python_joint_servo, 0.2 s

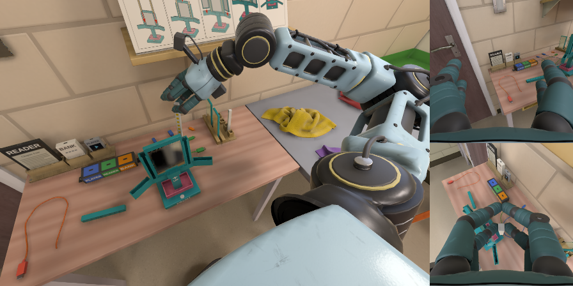R joints 67 87 -46 134 99 -54 95, 449 -192 338, 57 53 -63, 69 -72 1, 0, tips 19 -6 131, 19 7 131, -19 11 131, -19 -11 131. L joints -10 14 72 123 -73 94 -148, 336 425 295, 84 -54 -7, -54 -83 -16, 112, tips 19 66 131, 19 -66 131, -19 -66 131, -19 66 131. Torso joints 657. Base. Head -39 50. Camera 111 -49 593, 50 -41 -76, -63 -78 0
right.servo_j([1.164, 1.522, -0.810, 2.340, 1.727, -0.948, 1.665])
right.gripper.move(0.000)
right.move_thumb(0.019, -0.006, 0.131)
right.move_index(0.019, 0.007, 0.131)
right.move_middle(-0.019, 0.011, 0.131)
right.move_ring(-0.019, -0.011, 0.131)
left.servo_j([-0.179, 0.242, 1.258, 2.151, -1.273, 1.641, -2.576])
left.gripper.move(0.112)
left.move_thumb(0.019, 0.066, 0.131)
left.move_index(0.019, -0.066, 0.131)
left.move_middle(-0.019, -0.066, 0.131)
left.move_ring(-0.019, 0.066, 0.131)
torso.move(0.657)
base.move(0.000, 0.000, 0.000)
head.move(-0.682, 0.866)

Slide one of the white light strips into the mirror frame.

right.servo_j([1.234, 1.237, -0.780, 2.196, 1.797, -1.089, 1.531])
right.move_thumb(0.019, -0.003, 0.130)
right.move_index(0.019, 0.004, 0.129)
right.move_middle(-0.019, 0.005, 0.129)
right.move_ring(-0.019, -0.005, 0.129)
left.servo_j([-0.179, 0.242, 1.258, 2.150, -1.273, 1.641, -2.576])
